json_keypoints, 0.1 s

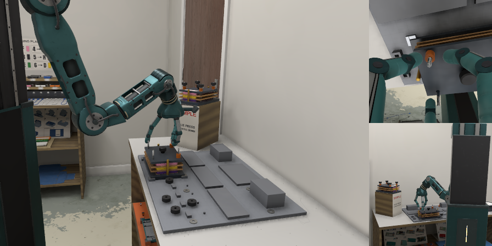R 344 314 99, 0 3 -100, -27 -96 -3, 74, tips 0 -21 152, 25 14 153, -74 43 152. Base. Camera 567 -718 425, -16 96 -24, 98 17 3
{"arm": {"points": [344.7, 309.8, 218.7, 356.7, 358.8, 100.2, 331.6, 268.8, 97.3], "thumb": [0.0, -21.5, 152.1], "index": [24.9, 14.4, 152.6], "middle": [-73.6, 42.5, 152.3]}, "base": [0.0, 0.0, 0.000]}

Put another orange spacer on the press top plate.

{"arm": {"points": [371.8, 299.8, 249.8, 384.9, 346.5, 130.5, 357.9, 257.1, 129.1], "index": [25.2, 14.2, 152.6], "middle": [-73.3, 42.4, 152.5]}}
